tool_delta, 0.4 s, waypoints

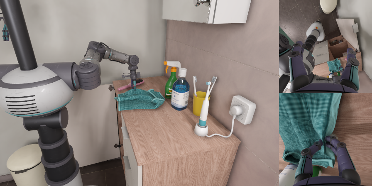R -36 422 940, 5 98 -17, -24 18 95, 0, tips 0 -8 97, 8 4 98, -8 4 98. L -576 102 827, 0 100 0, 25 0 97, 83, tips 0 50 96, 8 -49 97, -8 -49 97. Camera 1290, 0 43 90, 100 1 0

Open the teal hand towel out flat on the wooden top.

R500492477500500500499t500534466i500470475m500471477
